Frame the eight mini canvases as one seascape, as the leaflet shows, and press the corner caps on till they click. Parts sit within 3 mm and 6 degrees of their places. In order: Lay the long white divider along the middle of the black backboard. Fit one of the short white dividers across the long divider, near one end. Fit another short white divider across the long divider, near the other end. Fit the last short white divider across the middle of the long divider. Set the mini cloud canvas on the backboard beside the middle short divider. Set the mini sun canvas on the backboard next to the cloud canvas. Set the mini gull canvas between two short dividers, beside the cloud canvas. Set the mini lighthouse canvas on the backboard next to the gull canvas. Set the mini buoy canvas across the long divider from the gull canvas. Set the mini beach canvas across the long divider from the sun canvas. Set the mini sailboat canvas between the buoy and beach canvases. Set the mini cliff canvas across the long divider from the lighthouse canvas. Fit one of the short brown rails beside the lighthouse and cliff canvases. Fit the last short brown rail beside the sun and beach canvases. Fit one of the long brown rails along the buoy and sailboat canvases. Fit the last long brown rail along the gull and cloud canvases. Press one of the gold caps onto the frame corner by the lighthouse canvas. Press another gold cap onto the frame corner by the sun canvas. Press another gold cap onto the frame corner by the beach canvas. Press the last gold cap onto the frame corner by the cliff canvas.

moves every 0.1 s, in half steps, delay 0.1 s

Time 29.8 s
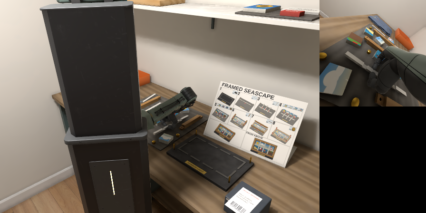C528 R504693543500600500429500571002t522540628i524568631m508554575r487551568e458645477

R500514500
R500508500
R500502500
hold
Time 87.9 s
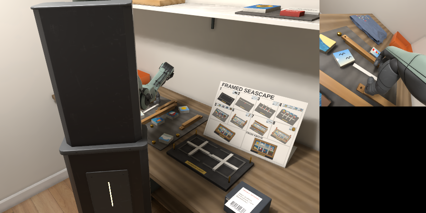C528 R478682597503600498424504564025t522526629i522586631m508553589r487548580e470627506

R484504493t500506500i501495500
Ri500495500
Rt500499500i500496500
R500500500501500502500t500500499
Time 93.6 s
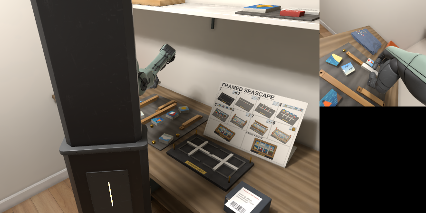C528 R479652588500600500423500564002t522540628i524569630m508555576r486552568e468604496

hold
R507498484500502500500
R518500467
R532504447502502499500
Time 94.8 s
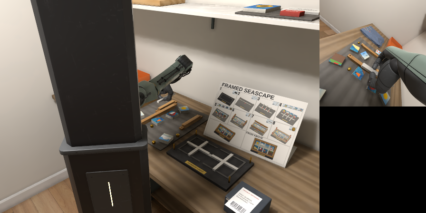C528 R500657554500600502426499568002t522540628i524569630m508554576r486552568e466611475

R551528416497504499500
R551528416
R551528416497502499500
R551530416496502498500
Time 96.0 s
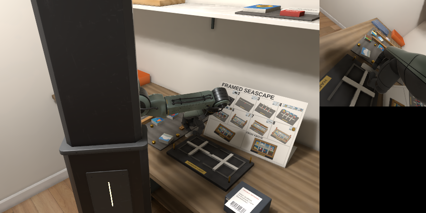C528 R534674498501600503432499573002t522540628i524569630m508554576r486552568e474611463

R552524417
R543534430497502499500
R535544445497502499500
R520546470
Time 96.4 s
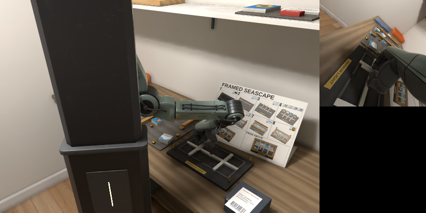C528 R545680480502600503433499575002t522540628i524569630m508554576r486552568e484608459

R507540489
R502526499
R501512502
R498506501
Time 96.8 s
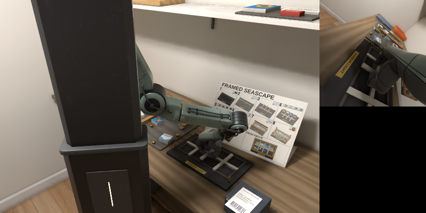C528 R548689476502600502434500575002t522540628i524569630m508554576r486552568e489605457

hold
R500502500
hold
hold
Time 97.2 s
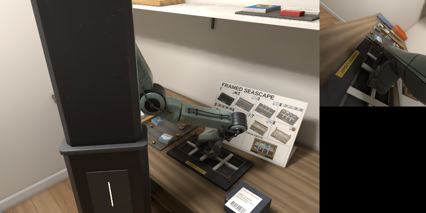C528 R548690476502600502434500575002t522540628i524569630m508554576r486552568e489606458

R500500500497500499500t499505498
R502500499489500497500
R503502501481498495500
R501504502484498496500
R498504501491500496500
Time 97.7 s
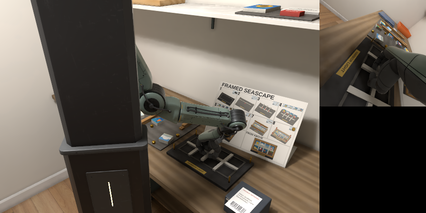C528 R548690476504600494433508574002t521541628i524569630m508554576r486552568e488606459

R499504498
R498504497
R499504498
R498504501
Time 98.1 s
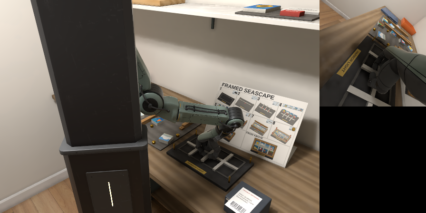C528 R548691475506599490433512574002t521541628i524569630m508554576r486552568e487607460

R498504501
R500506500
R498504501
R499504503
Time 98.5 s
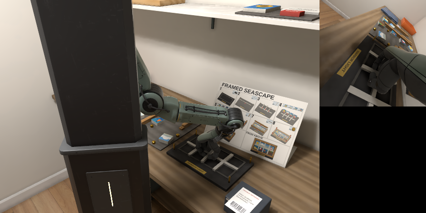C528 R548692475506599490433512574002t521541628i524569630m508554576r486552568e487607460

R498504504501500502500
R497504502505500504500t502505499
R499504498507500505500
R501502497508500507500
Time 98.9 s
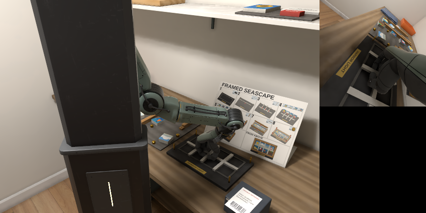C528 R548692476505600491433510574002t521540628i525569630m508554576r486552568e488606460

R503502498507500508500
R504504500506500506500
R503504501505500504500
hold
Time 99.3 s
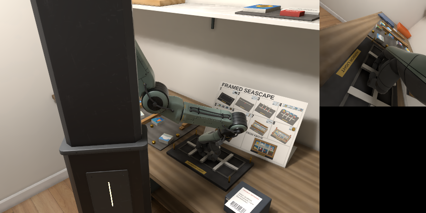C528 R548693476500600497433502574002t522540628i525569630m508554576r486552568e492604459

R502504499501500502500
hold
hold
R500498500
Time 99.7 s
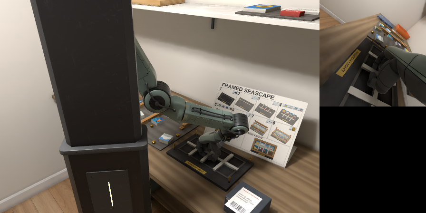C528 R548693476498600498433500574002t522540628i525569630m508554576r486552568e494604458

R500492500
R500488500
R500486500
R500488500
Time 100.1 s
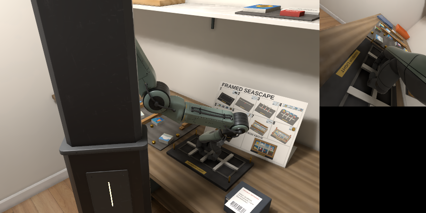C528 R548691476498600498433501574002t522540629i525569630m508554576r486552568e493604458

R500494500
R500496500
hold
hold
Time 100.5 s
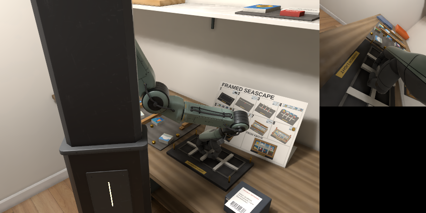C528 R548689476498600498433501574002t522540629i524569630m508554576r486552568e492604458

hold
R502502499495502499500
R503506501486504499500
R501508502484502500500
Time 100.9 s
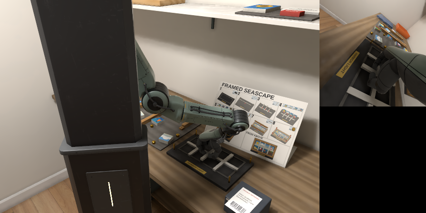C528 R548690476499600494434503575002t522540629i525569630m508554576r486552568e492605459

R501506502489500497500
R500504500
R498504497
R498504497500500500500
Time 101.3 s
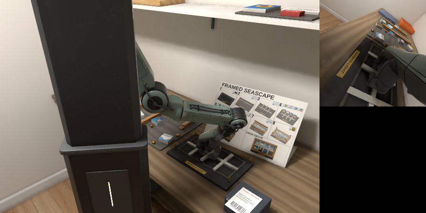C528 R548691476500599488434509575002t522540629i524569630m508554576r486552568e491605460

R500504500
R501504502
R501504502
R498504501
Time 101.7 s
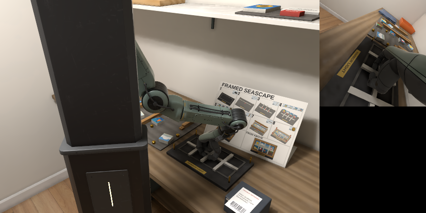C528 R548692475500599488434509575002t522540629i524569630m508554576r486552568e491605460

R497502502
R497502502
R498502504501500502500
R498502501505500504500
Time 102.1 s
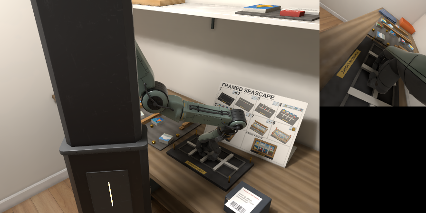C528 R548693476500599488434509575002t522540629i525568630m508554576r486552568e491605460

R501500497506502506500
R501502497506502506500
R502502499505500504500
R503502501504500502500
